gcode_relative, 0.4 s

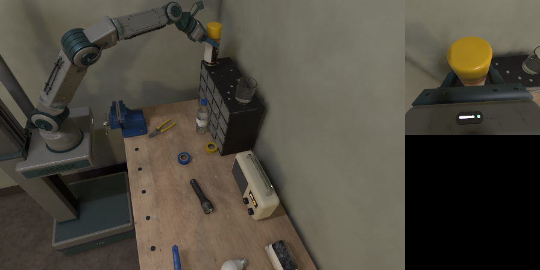R 790 66 445, 83 -1 -55, -1 -100 0, 65. Camera 416 -854 947, 24 61 -76, 95 -30 7

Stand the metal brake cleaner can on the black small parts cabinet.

G91 G1 X51.8 Y10.7 Z-19.7 A0.0 B0.0 C0.0 S52.0
